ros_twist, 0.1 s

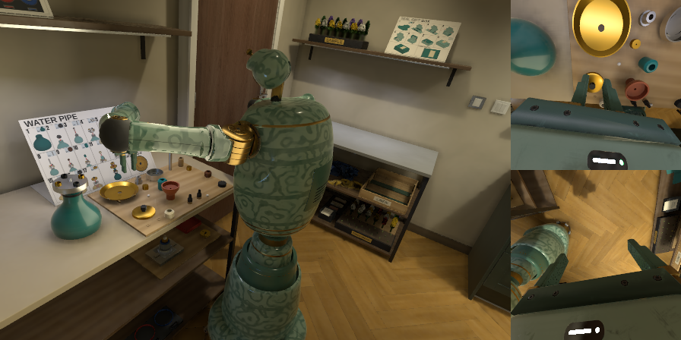R 192 -568 175, 0 0 -100, 0 -100 0, 110. L 501 309 171, 1 0 -100, -17 -98 -1, 26. Base. Camera -384 918 716, 44 -78 -44, -83 -54 13

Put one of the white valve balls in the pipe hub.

right_twist: {linear: {x: 0.000, y: 0.000, z: 0.000}, angular: {x: 0.00, y: 0.00, z: 0.00}}
right_gripper: {position: 0.110}
left_twist: {linear: {x: -0.021, y: -0.155, z: -0.185}, angular: {x: 0.00, y: 0.00, z: 0.00}}
left_gripper: {position: 0.026}
cmd_vel: {linear: {x: 0.000, y: 0.000}, angular: {z: 0.00}}
